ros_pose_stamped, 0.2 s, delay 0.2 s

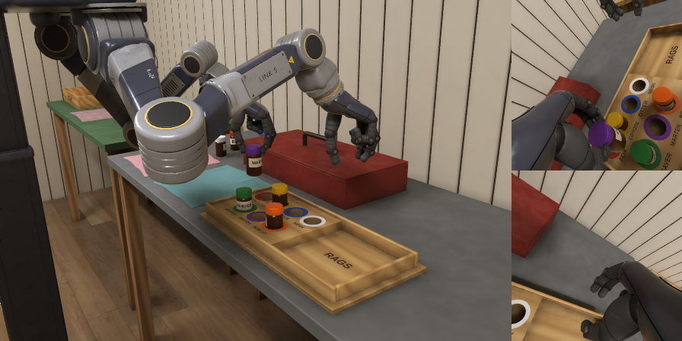R 452 -420 204, 0 0 -100, 98 -20 0, 42, tips 15 18 124, 24 75 125, 6 76 125, -10 40 66, -21 39 60. L 394 -162 175, 0 1 -100, -82 57 0, 29, tips 15 -25 124, 24 -70 126, 6 -69 125, -10 -42 56, -22 -41 51. Base. Camera -177 -1068 474, 51 80 -32, 84 -55 -4
right_pose: {position: {x: 0.4521, y: -0.4204, z: 0.2039}, orientation: {x: -0.774, y: -0.633, z: -0.002, w: 0.001}}
right_gripper: {position: 0.0423}
right_thumb: {thumb_x: 0.0152, thumb_y: 0.0183, thumb_z: 0.1241}
right_index: {index_x: 0.0236, index_y: 0.0755, index_z: 0.1254}
right_middle: {middle_x: 0.0060, middle_y: 0.0756, middle_z: 0.1254}
right_ring: {ring_x: -0.0099, ring_y: 0.0401, ring_z: 0.0659}
right_little: {little_x: -0.0210, little_y: 0.0392, little_z: 0.0596}
left_pose: {position: {x: 0.3944, y: -0.1617, z: 0.1750}, orientation: {x: -0.464, y: 0.886, z: 0.002, w: 0.003}}
left_gripper: {position: 0.0293}
left_thumb: {thumb_x: 0.0146, thumb_y: -0.0254, thumb_z: 0.1240}
left_index: {index_x: 0.0239, index_y: -0.0703, index_z: 0.1255}
left_middle: {middle_x: 0.0059, middle_y: -0.0692, middle_z: 0.1251}
left_ring: {ring_x: -0.0105, ring_y: -0.0421, ring_z: 0.0560}
left_little: {little_x: -0.0219, little_y: -0.0415, little_z: 0.0507}
base: {forward: 0.0000, left: 0.0000, turn_left: 0.000}

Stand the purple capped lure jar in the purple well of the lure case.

right_pose: {position: {x: 0.4520, y: -0.4203, z: 0.2040}, orientation: {x: -0.774, y: -0.633, z: -0.002, w: 0.001}}
right_thumb: {thumb_x: 0.0154, thumb_y: 0.0183, thumb_z: 0.1241}
right_middle: {middle_x: 0.0060, middle_y: 0.0759, middle_z: 0.1254}
right_ring: {ring_x: -0.0099, ring_y: 0.0400, ring_z: 0.0655}
right_little: {little_x: -0.0215, little_y: 0.0393, little_z: 0.0589}
left_pose: {position: {x: 0.3635, y: -0.2253, z: 0.1359}, orientation: {x: -0.425, y: 0.905, z: -0.003, w: 0.001}}
left_gripper: {position: 0.0147}
left_thumb: {thumb_x: 0.0175, thumb_y: -0.0538, thumb_z: 0.1138}
left_index: {index_x: 0.0217, index_y: -0.0535, index_z: 0.1203}
left_middle: {middle_x: 0.0056, middle_y: -0.0547, middle_z: 0.1198}
left_ring: {ring_x: -0.0102, ring_y: -0.0419, ring_z: 0.0562}
left_little: {little_x: -0.0214, little_y: -0.0411, little_z: 0.0515}
base: {forward: -0.0001, left: 0.0001, turn_left: 0.000}
